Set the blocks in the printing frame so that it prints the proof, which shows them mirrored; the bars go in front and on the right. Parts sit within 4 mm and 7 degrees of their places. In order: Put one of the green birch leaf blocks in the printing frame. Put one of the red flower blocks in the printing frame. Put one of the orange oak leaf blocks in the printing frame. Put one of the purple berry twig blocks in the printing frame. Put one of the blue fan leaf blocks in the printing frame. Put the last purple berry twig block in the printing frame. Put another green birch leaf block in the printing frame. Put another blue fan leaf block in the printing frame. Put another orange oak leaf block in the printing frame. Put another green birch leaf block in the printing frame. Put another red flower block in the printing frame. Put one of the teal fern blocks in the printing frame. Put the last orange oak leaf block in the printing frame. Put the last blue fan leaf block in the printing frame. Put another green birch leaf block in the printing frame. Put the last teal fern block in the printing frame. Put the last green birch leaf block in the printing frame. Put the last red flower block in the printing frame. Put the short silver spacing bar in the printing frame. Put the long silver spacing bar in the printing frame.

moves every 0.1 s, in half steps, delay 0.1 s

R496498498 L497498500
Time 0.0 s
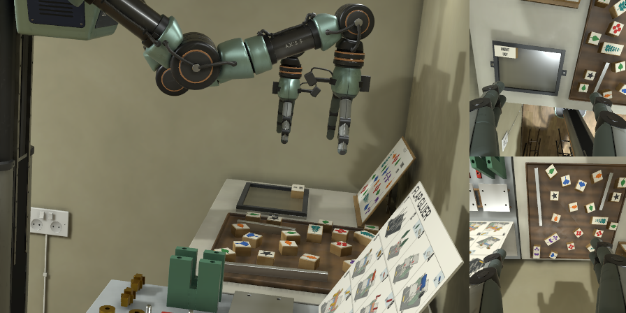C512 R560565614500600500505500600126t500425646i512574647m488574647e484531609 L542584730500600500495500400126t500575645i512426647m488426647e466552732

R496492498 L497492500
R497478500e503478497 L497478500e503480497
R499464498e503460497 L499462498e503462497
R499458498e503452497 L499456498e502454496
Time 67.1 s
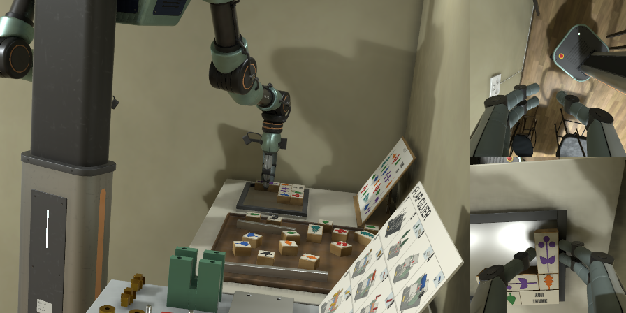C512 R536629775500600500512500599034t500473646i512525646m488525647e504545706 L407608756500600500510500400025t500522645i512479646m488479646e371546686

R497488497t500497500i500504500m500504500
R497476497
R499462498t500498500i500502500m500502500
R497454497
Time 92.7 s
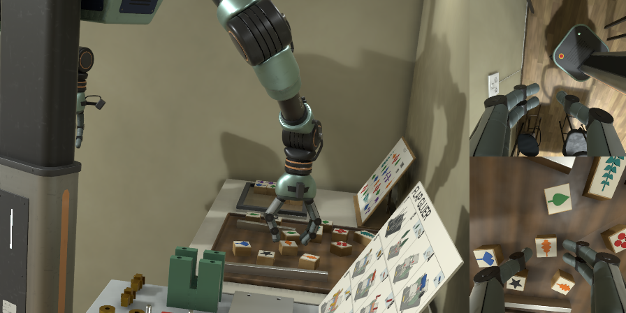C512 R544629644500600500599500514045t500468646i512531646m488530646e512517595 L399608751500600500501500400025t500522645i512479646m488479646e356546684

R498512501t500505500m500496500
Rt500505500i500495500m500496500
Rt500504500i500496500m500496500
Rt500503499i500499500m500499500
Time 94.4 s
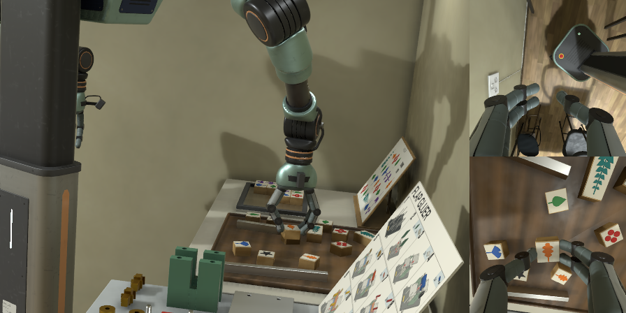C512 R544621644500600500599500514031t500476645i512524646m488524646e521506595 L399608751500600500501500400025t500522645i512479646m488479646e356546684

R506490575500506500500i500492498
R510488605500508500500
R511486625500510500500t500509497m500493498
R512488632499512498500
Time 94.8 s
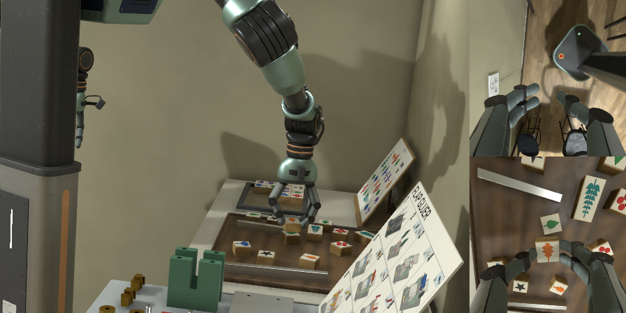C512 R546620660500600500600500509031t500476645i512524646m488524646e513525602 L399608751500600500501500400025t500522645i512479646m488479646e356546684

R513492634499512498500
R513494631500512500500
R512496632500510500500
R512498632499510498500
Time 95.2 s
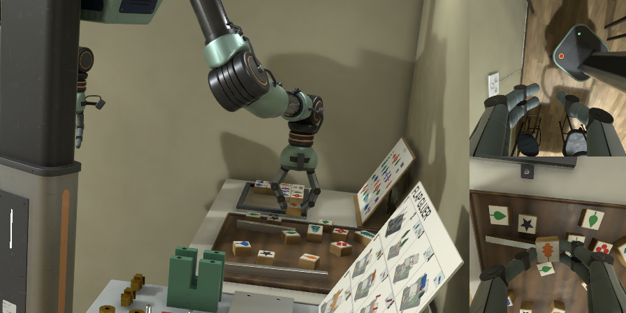C512 R548618688499600500600501500031t500476645i512524646m488524646e505546627 L399608751500600500501500400025t500522645i512479646m488479646e356546684

R512502629500510497500
R513504631502512499500
R513506628502512499500
R512508626500510500500
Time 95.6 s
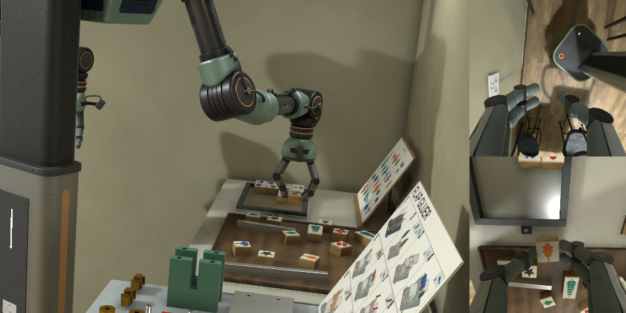C512 R551619714499600500600501493031t500476645i512524646m488524646e502552656 L399608751500600500501500400025t500522645i512479646m488479646e356546684

R509508606499508498500
R505504570500506497500
R503510536
R504522512
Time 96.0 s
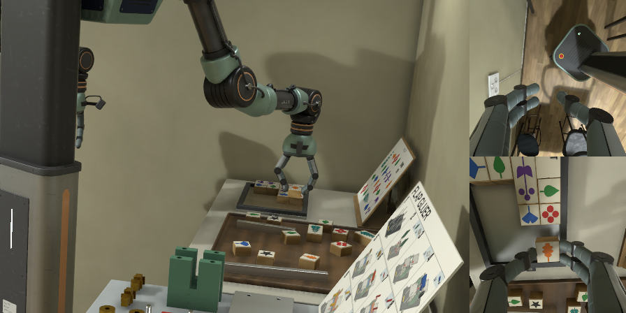C512 R553621734500600499599500488031t500476645i512524646m488524646e503549674 L399608751500600500501500400025t500522645i512479646m488479646e356546684

R504532502
R504532502
R505524503
R505514503
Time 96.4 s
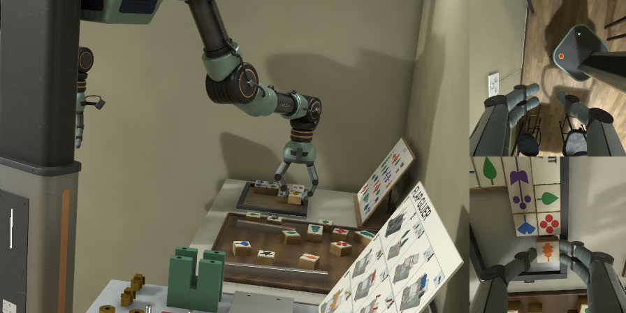C512 R554628735500600500599500487031t500476645i512524646m488524646e505548677 L399608751500600500501500400025t500522645i512479646m488479646e356546684

R504508505
R504500505
R503498503t500505499i500496499m500496499
R501500502t500501500i500501500m500500501
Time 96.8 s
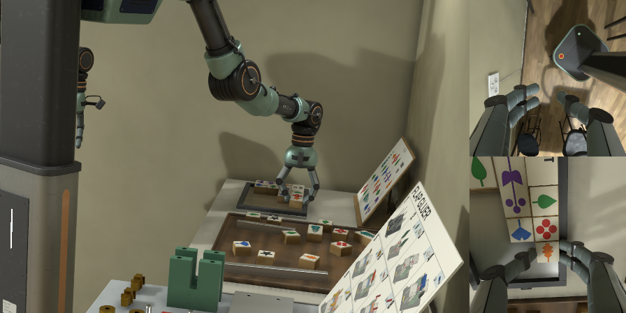C512 R555629736500600500599500488031t500476645i512524646m488524646e506547679 L399608751500600500501500400025t500522645i512479646m488479646e356546684

Rt500499500i500502500m500502500
R500498500t500498500i500503500m500503500
R499492498t500497500i500504500m500505500
R497482497t500497500i500504500
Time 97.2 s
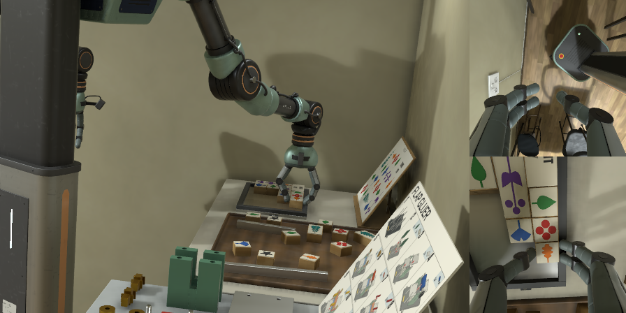C512 R555629736500600500599500488036t500473645i512526646m488526646e506547679 L399608751500600500501500400025t500522645i512479646m488479646e356546684

R497468497m500502500
R497454497t500498500m500501500
R499458498
R499478498t500499500
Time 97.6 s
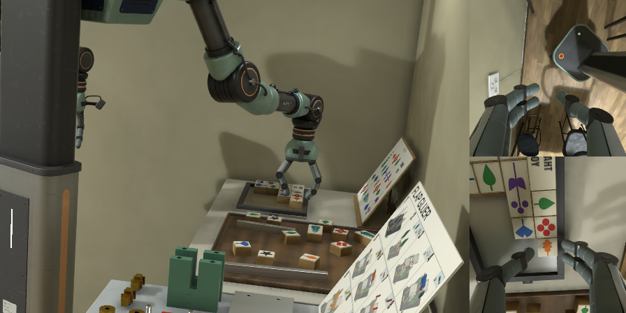C512 R555623736501600500599499488042t500470646i512529646m488529646e505548676 L399608751500600500501500400025t500522645i512479646m488479646e356546684

Rt500499500
hold
hold
R496490475500512500500t500499500i500501500m500501500
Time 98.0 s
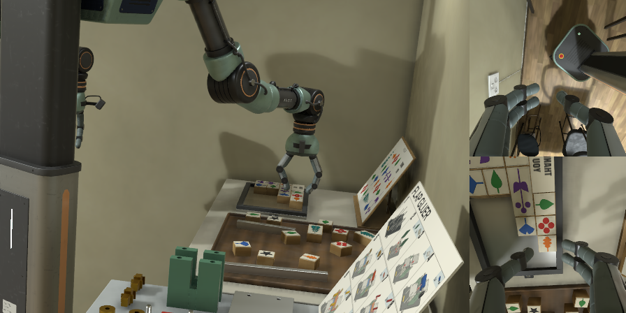C512 R555621736500600500599500488043t500469646i512529646m488529646e505548676 L399608751500600500501500400025t500522645i512479646m488479646e356546684

R492482445500524500500
R488476409500540500500
R486474388501550502500
R485476376501556502500
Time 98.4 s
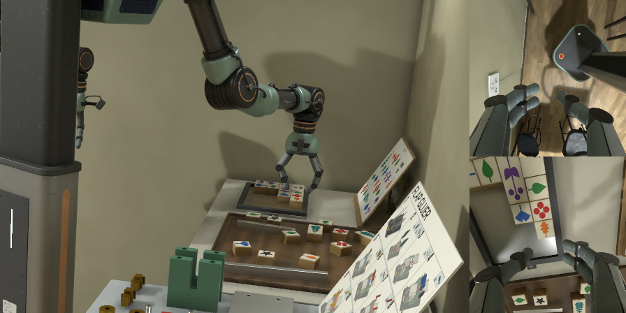C512 R554618723500600500595500468044t500469646i512530646m488530646e504552658 L399608751500600500501500400025t500522645i512479646m488479646e356546684

R485482376500556500500
R485490376500556500500
R484496379500556500500
R484502379498556501500
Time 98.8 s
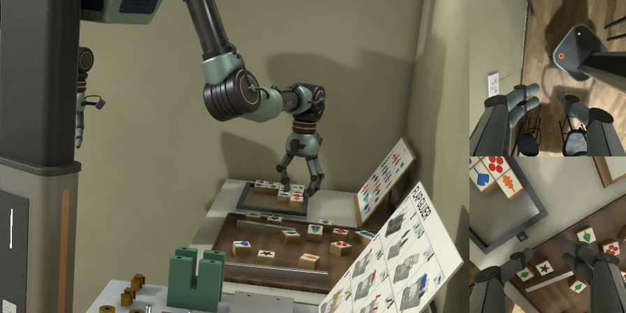C512 R551615701501600500578500437044t500469646i512530646m488530646e505549637 L399608751500600500501500400025t500522645i512479646m488479646e356546684

R484508379500556503500
R484514379501556502500
R485518386500554500500
R489516419500538500500
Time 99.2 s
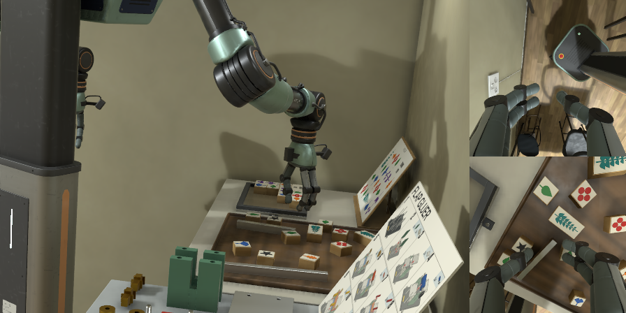C512 R548617673500600500544500410044t500469646i512530646m488530646e511530606 L399608751500600500501500400025t500522645i512479646m488479646e356546684

R493510447500524500500
R497504477500512500500
R498500494
hold
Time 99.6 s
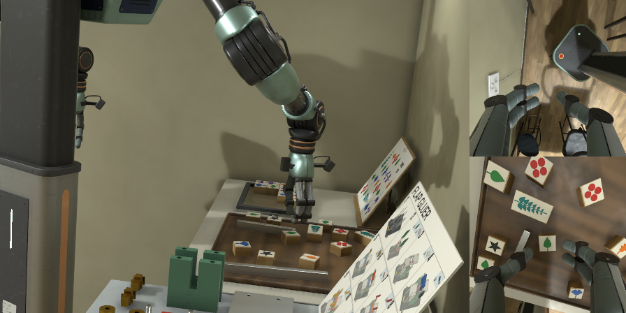C512 R547619663500600501529501404044t500469646i512530646m488530646e513524602 L399608751500600500501500400025t500522645i512479646m488479646e356546684

hold
R500524500
R497548500
R496554501
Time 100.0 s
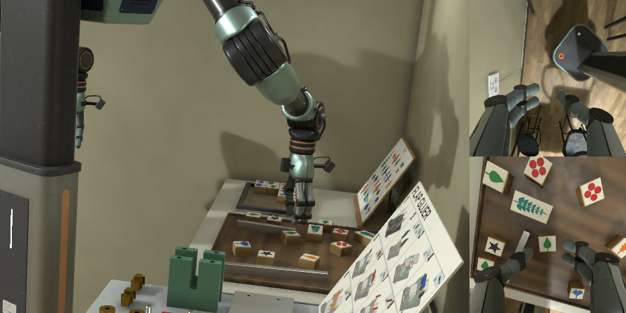C512 R547623663500600500529500404044t500469646i512530646m488530646e509529604 L399608751500600500501500400025t500522645i512479646m488479646e356546684

R497538503t500504500i500496500m500496500
R498524501t500505500i500495500m500495500
R498512501t500505500
R498504501t500505500i500495500m500496500
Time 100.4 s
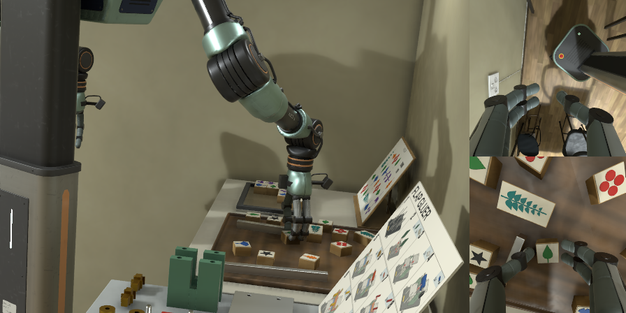C512 R547630664500600500529500404037t500472646i512527646m488526646e506534607 L399608751500600500501500400025t500522645i512479646m488479646e356546684

Rt500504499i500498500
Rt500510497i500493498m500493498
R498494501t500516494i500488496m500488496
R498482501t500515495
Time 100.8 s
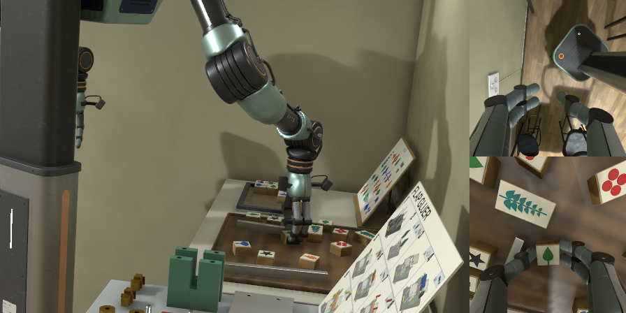C512 R547631664500600500529500404031t500476645i512524646m488524646e505535607 L399608751500600500501500400025t500522645i512479646m488479646e356546684

R498468501m500488497
R497456500i500489497
R500452500t500513496
R500466500m500489497
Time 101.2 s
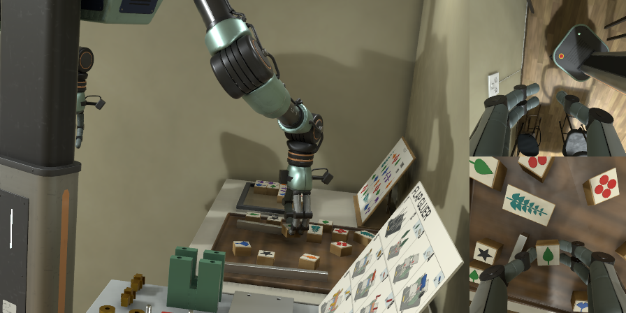C512 R547624664500600500529500404030t500476645i512524646m488524646e510528603 L399608751500600500501500400025t500522645i512479646m488479646e356546684

Ri500490498
Rm500490497
R497498500t500512497
R497498503500498500500i500491498
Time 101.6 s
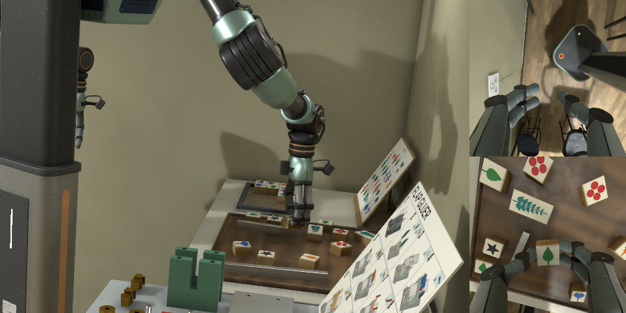C512 R547621664500600500529500404030t500476645i512524646m488524646e511527603 L399608751500600500501500400025t500522645i512479646m488479646e356546684

R496496514500484500500t500511497m500491498
R497494528500466500500i500492498
R496490547500446500500t500510497m500492498
R495488561500430500500t500509497i500493498
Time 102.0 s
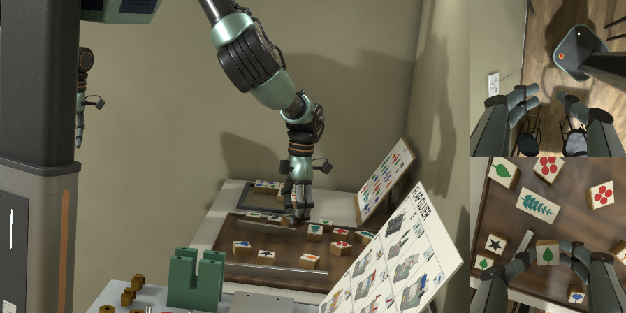C512 R547621667500600500543500410031t500476645i512524646m488524646e510531606 L399608751500600500501500400025t500522645i512479646m488479646e356546684

R494490569499422498500m500493498
R494490569499420498500t500508497
R494492566500422500500i500494498
R494494566500420500500
